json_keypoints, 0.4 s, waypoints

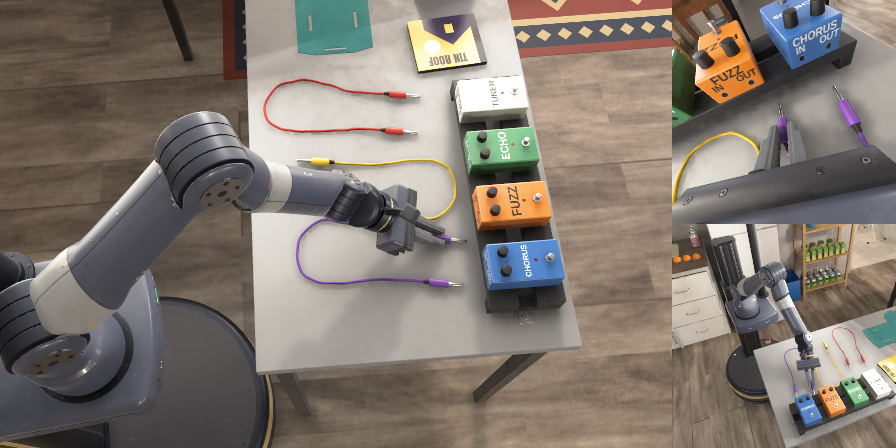R 684 106 18, 75 -22 -62, -29 -96 -1, 12. Base. Camera 447 -308 1162, 5 38 -92, 98 -18 -2
{"arm": {"points": [593.2, 132.1, 92.1, 688.2, 121.1, 17.8, 678.8, 90.1, 17.5]}, "base": [0.0, 0.0, 0.000]}

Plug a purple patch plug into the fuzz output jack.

{"arm": {"points": [576.0, 133.2, 117.6, 670.7, 117.8, 44.9, 665.2, 98.4, 44.5]}, "base": [0.1, -0.1, 0.000]}
